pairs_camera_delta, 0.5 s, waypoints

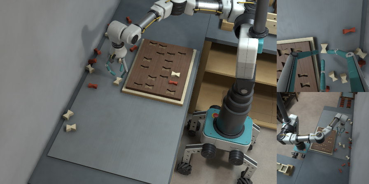R -100 -99 1861, -1 63 78, -62 -62 49, 36, tips 0 -24 199, 21 12 199, -21 12 200. Base. Camera 2259, 2 -63 -78

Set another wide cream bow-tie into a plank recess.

position x=-4 y=+22 z=+28 rotation rx=-0.1 ry=+0.9 rz=+2.1 thumb thumb_x=+0 thumb_y=+0 thumb_z=+0 index index_x=+1 index_y=+0 index_z=+1 middle middle_x=-1 middle_y=+1 middle_z=+0 | base forward=+0 left=+0 turn_left=+0.0
